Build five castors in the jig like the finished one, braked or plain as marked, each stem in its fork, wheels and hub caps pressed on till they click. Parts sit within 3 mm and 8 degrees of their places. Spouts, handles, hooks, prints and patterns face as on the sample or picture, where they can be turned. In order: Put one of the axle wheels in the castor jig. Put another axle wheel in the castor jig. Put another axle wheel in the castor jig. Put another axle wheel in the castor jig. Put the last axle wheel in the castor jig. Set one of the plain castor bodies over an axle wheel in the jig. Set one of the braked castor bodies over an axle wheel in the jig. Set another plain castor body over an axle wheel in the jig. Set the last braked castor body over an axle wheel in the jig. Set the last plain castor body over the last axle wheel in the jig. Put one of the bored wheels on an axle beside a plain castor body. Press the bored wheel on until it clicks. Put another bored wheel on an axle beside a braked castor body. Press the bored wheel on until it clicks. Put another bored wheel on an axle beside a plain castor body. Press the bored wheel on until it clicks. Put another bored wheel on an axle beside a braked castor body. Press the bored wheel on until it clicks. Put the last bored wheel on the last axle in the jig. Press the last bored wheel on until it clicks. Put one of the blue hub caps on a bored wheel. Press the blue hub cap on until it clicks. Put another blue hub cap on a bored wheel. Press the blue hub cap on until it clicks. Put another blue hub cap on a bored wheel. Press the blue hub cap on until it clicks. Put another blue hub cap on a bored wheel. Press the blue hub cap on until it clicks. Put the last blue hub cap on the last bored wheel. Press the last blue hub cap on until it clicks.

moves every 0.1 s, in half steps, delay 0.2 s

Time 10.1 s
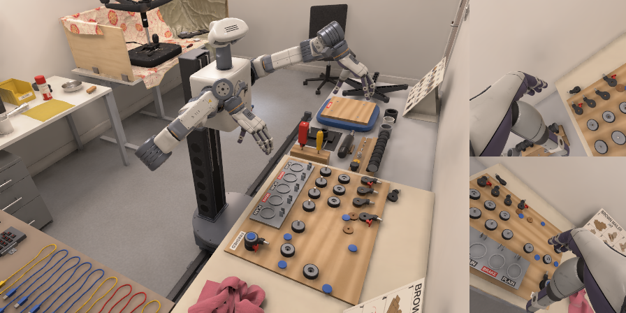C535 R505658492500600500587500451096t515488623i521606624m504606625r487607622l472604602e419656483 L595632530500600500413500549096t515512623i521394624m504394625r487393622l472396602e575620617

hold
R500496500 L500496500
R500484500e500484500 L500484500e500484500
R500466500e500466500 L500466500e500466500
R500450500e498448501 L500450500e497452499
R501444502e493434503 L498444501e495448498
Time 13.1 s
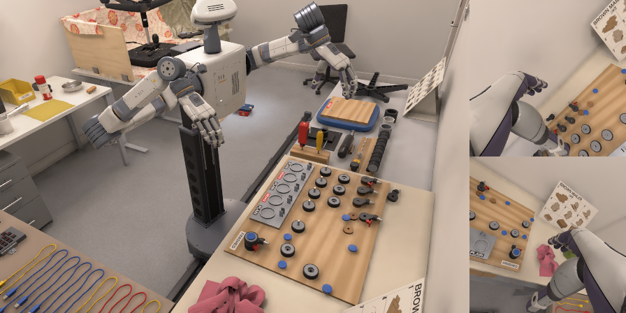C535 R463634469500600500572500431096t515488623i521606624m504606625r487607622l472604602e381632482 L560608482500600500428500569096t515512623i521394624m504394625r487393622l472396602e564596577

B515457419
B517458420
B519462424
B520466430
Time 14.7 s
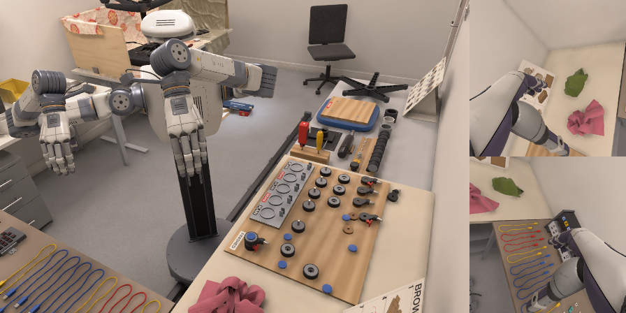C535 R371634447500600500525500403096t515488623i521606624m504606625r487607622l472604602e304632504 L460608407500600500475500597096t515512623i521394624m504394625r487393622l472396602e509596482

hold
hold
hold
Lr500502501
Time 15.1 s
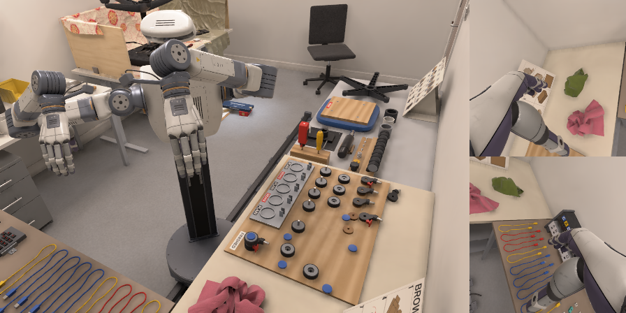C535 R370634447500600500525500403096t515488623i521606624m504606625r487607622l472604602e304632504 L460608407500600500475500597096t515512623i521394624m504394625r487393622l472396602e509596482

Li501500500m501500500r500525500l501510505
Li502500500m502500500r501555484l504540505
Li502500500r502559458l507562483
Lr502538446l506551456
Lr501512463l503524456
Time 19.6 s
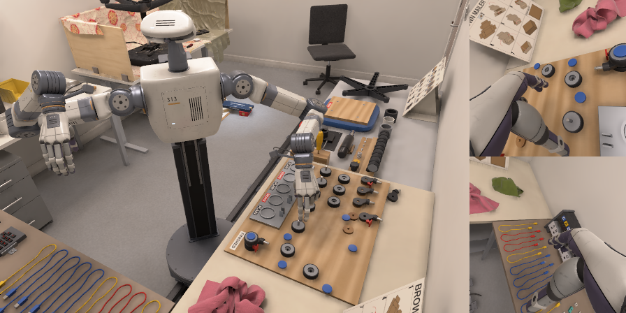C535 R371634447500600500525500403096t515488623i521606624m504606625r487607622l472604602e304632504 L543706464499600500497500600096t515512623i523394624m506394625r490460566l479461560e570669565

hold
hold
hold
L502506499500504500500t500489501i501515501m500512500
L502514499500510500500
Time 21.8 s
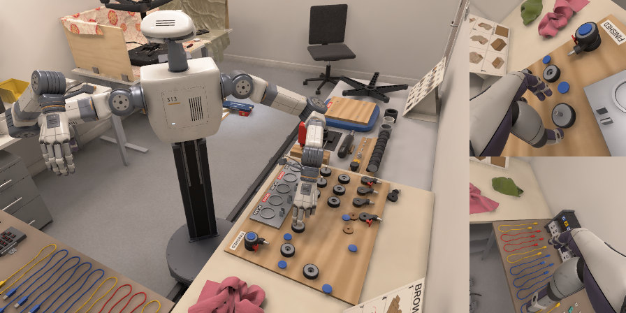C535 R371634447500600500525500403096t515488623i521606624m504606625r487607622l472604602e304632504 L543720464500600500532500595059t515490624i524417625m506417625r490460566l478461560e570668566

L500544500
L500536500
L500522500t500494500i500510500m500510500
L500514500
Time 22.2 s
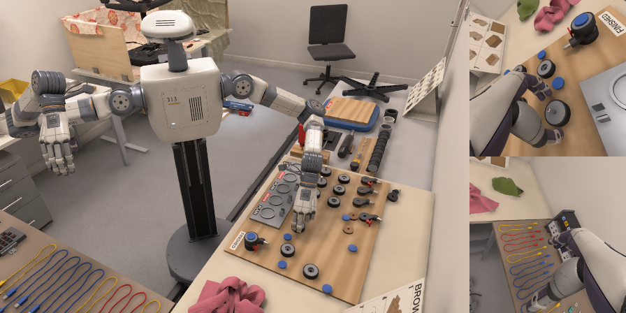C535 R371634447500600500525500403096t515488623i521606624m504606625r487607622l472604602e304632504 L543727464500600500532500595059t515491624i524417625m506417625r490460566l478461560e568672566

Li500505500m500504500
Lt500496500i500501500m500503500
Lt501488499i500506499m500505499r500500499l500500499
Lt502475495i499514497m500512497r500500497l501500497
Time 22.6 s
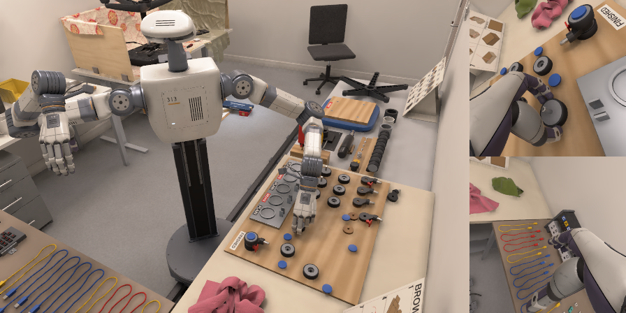C535 R370634447500600500525500403096t515488623i521606624m504606625r487607622l472604602e304632504 L543730464500600500532500595047t515486624i524424626m506425625r490460566l478461560e567673566

Lt503465490i498519495m500516494
L500498500500502500500t503467491i498518496m500515495r500500497l501499497
L500484500i498519496m500516495r500500497l501500498
L498466501500504500500t502470492i498518496m500515496l500500498
L493442505500508500500t502473494i498515497m500513497r500500497l500500498
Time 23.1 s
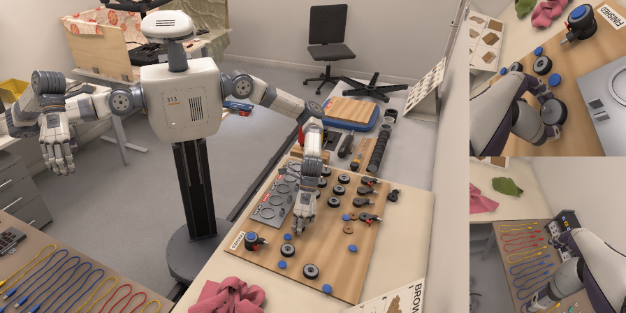C535 R371634447500600500525500403096t515488623i521606624m504606625r487607622l472604602e304632504 L543730464500600500533500595042t515483624i524426625m506426625r490460563l479461557e568673566

L481430512500512500500t501478496i498513498m500510498l500500498
L455442528500518500500t501482497i498510498m500508498r500499497l500499498
L426468548500524500500t501486498i499509499m500507498l500499498
L407492559500526500500t501489499i499507499m500505499r500499498l500499498
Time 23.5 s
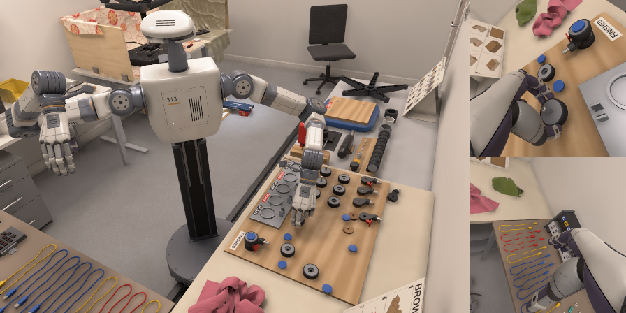C535 R371634447500600500525500403096t515488623i521606624m504606625r487607622l472604602e304632504 L542721465500600500537500593042t515484624i524426625m506426625r490460559l479460554e570668567

L406500562500526500500t501489499r500499498
L414510554501526502500t501487498l500499499
L431520544501524502500t501485497i499508498m500506498r499499499
L455528528501518502500t502484497r499498499
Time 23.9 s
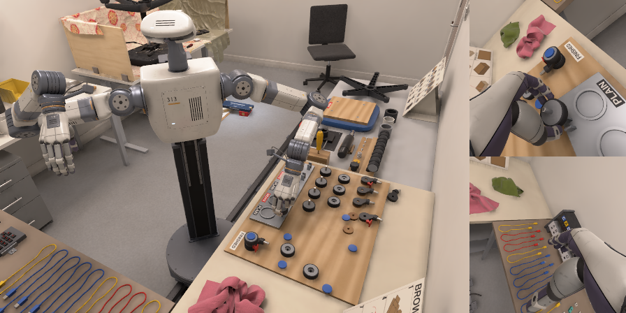C535 R370634447500600500525500403096t515488623i521606624m504606625r487607622l472604602e304632504 L526717475500600500552500586044t515485625i524426626m506426625r490459557l478459552e571664570

L480528514500512500500t502482497i499510498m500508498
L497518503t502479496i498511498m500509497
L500508500t502477496i498513498m500510497
L500502500501500502500
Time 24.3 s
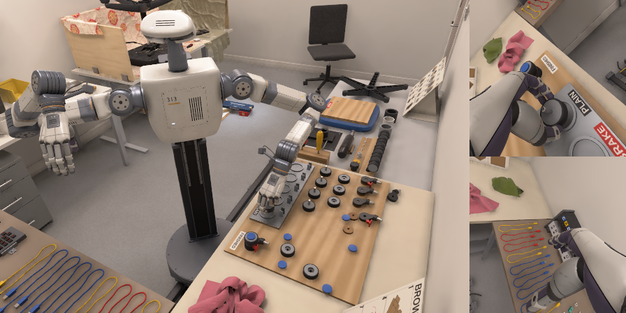C535 R370634447500600500525500403096t515488623i521606624m504606625r487607622l472604602e304632504 L516721481500600500562500578043t515485624i524426625m506426625r490457556l478458551e570666571

L500500500
Lt502478496i499512498
Lt501479497i499511498m500509498
Lt501481497m500508498
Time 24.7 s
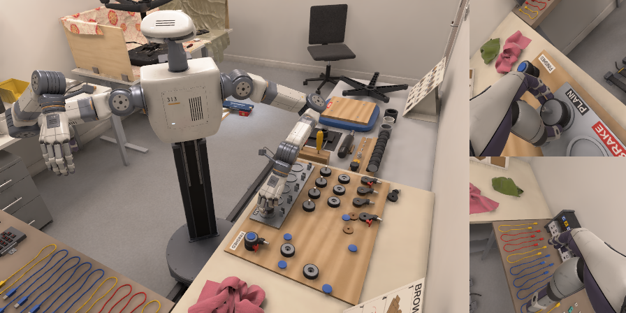C535 R370634447500600500525500403096t515488623i521606624m504606625r487607622l472604602e304632504 L516723482499600500563500578043t515484624i524426626m506427625r490457556l478458551e570667571

Lt501482497i498510498
L499506498t501484497i498509498m500507498
L500514496501500502500
L499520496t501485497i499508498m500506498
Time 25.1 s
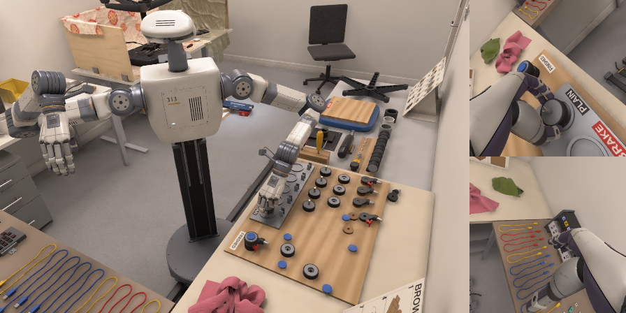C535 R371634447500600500525500403096t515488623i521606624m504606625r487607622l472604602e304632504 L516723482499600500563500578043t515484624i524426626m506427625r490457556l478458551e570667571

L499522498t501483497i499509498m500507498
L500516500t502480497i499510498m500508498
L500508500t501484498i499508499m500507498
Lt500495500i500503500m500502500
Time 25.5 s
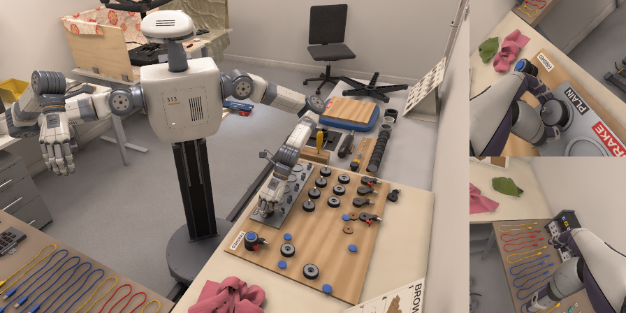C535 R371634447500600500525500403096t515488623i521606624m504606625r487607622l472604602e304632504 L516726481499600501563500578043t515485624i524426625m506427625r490457556l478458551e569669571

Lt500501500i500499500m500499500
Lt500503500i500497500m500497500
Lt500505500i500495500m500495500
Li500493500m500492500r500502504l501502502
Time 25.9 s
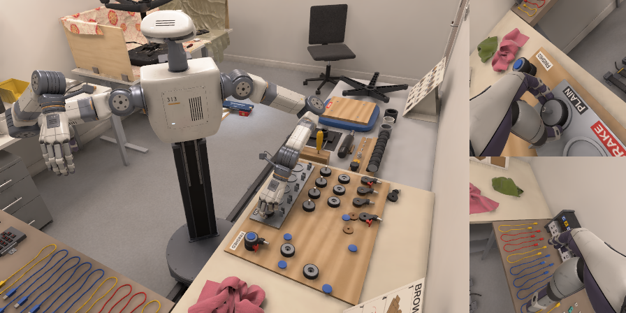C535 R371634447500600500525500403096t515488623i521606624m504606625r487607622l472604602e304632504 L516727481499600501563500578045t515486624i524425626m506426625r490457556l478458551e569669571

Lt500501500i500495500m500495500r500501504l501503503
Lt500499500i500498500r500502507l500501504
L501490502t499500500i500498500m500498500r500500504l500501503
L503474501500502500500t500501500r500500504
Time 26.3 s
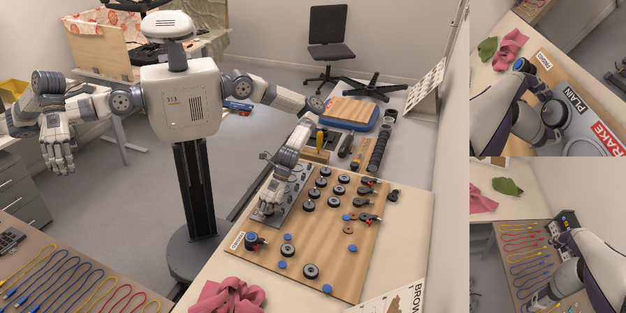C535 R370634447500600500525500403096t515488623i521606624m504606625r487607622l472604602e304632504 L516727481499600501563500578056t515490624i524418626m506419625r490458559l479460553e569669571

L519462504500506500500t500501500m500498500r500500502l501500502e512470504
L547458510500508500500r500500502l501500502
L577468518499510498500r500500502
L600484522499512498500l500500502
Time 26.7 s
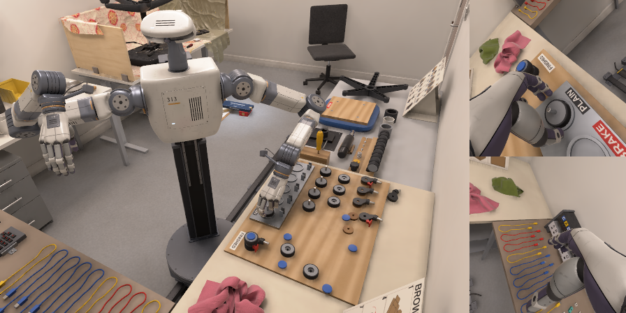C535 R370634447500600500525500403096t515488623i521606624m504606625r487607622l472604602e304632504 L517723481499600501564500577058t515490624i524417626m506417625r490459564l478461556e570666571

L612500524500512500500r500501501
L614504525500512500500r500501501l500500502
L609504522500512500500
L600504522500510500500
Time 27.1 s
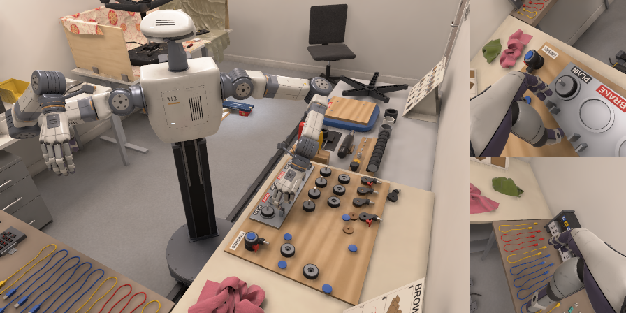C535 R371634447500600500525500403096t515488623i521606624m504606625r487607622l472604602e304633503 L534719485499600500570500572059t515490624i524417626m506416625r490459566l478461559e576648576

L581502516500508500500
L556502511499506498500
L530500506
hold
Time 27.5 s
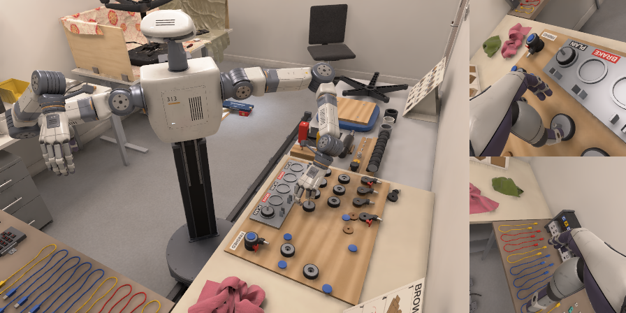C535 R371634447500600500525500403096t515488623i521606624m504606625r487607622l472604602e304632503 L554720489499600500574500567059t515490624i524417626m506416625r490460566l478461560e577635576

hold
hold
hold
hold
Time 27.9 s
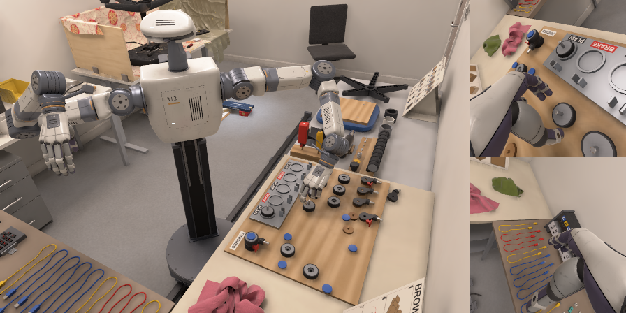C535 R370634447500600500525500403096t515488623i521606624m504606625r487607622l472604602e304632503 L558720490500600500575500566059t515490624i524417626m506416625r490460566l478461560e578633575

hold
L500512500
L501526502
L501540502
L500546500
L499540498
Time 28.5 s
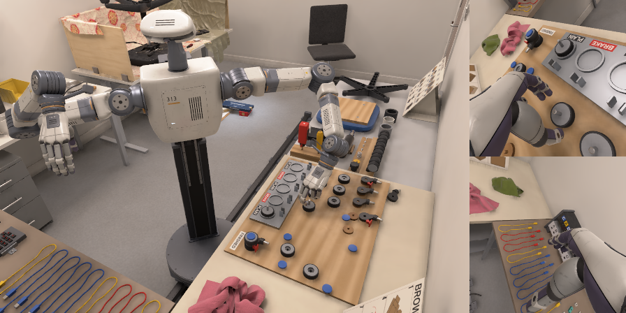C535 R370634447500600500525500403096t515488623i521606624m504606625r487607622l472604602e304632503 L558722490500600500575500566059t515490624i524417626m506416625r490460566l478461560e577637576

L499530498t500494500i500506500m500506500
L500516500t500496500i500501500m500502500
L498508501t501485499i499507500m500507499r500500498l501500498
L500502500t500496500i500505500m500505500r500500499l501500500
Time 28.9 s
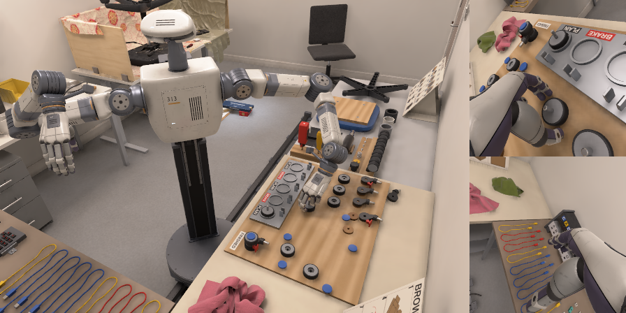C535 R371634447500600500525500403096t515488623i521606624m504606625r487607622l472604602e304632503 L558729490500600500575500566057t515489624i524418626m506417625r490460566l478461560e575648577

Lt500497500i500505500r500500501
Lt500492499i500504499m500503499r500500501
Lt501477495i499510498m500508497r500500498l500500498
Lt503465489i498516496m499514495
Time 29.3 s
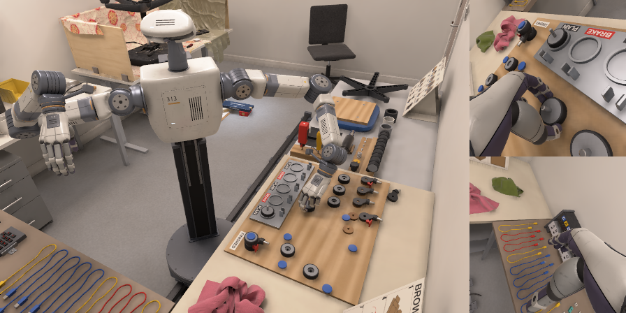C535 R370634447500600500525500403096t515488623i521606624m504606625r487607622l472604602e304632503 L558730490500600500575500566046t515484625i524422626m506423625r490460566l479461559e575649577

L500492500t503465489i498517497m499515496r500500497l501500497
L500476500t503465489i498519496m500517495r500500497l501499497
L496452501t503467490m500517496r500500497
L488430502501502502500t503470491i498518497m500515496r500500497l500500498
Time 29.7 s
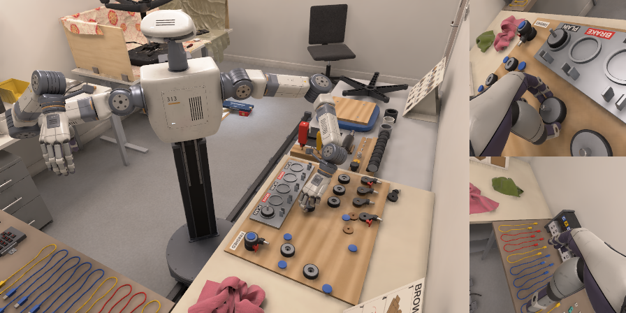C535 R371634447500600500525500403096t515488623i521606624m504606625r487607622l472604602e304632503 L558730490500600500575500566042t515480624i524422625m505423625r490460563l479461557e575648577

L463432510t503473493i498515498m500513497r500500497l500500498e514360463
L428456519t502476494i499513498m500511497l500500498
L400484530t502479495i499511498m500510498r500499497l500499498
L391496533500498500500t501482496i499510498m500509498l500499498
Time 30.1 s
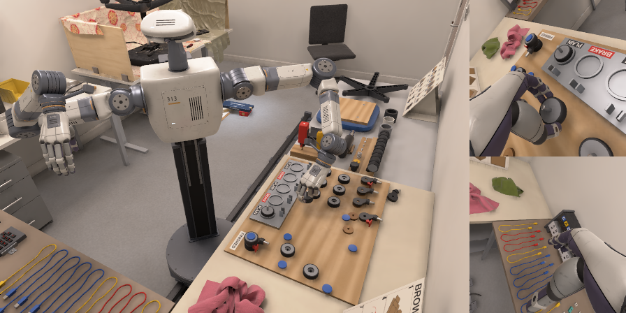C535 R371634447500600500525500403096t515488623i521606624m504606625r487607622l472604602e304632503 L553718491500600500576500565042t516481624i524423626m506423625r490460560l479460554e578630574

L397506533t501483496m500508498e498456460
L409516526t501484497r500499499l500499499
L432524518t501480496i499511499m500509498
L460528509t502475494i499513498m500511497r499499499
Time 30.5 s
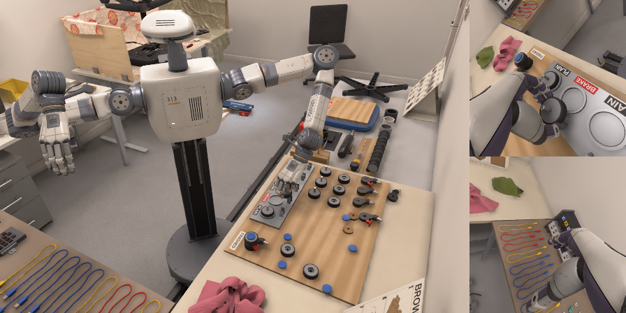C535 R370633447500600500525500403096t515488623i521606624m504606625r487607622l472604602e304632504 L533717498500600500575499566043t515481624i524423625m506423625r490459557l478459552e578615568

L486522503t502474493m500512497r499499499
L498512501i498514498
Lt502475494r500499499
L500500500
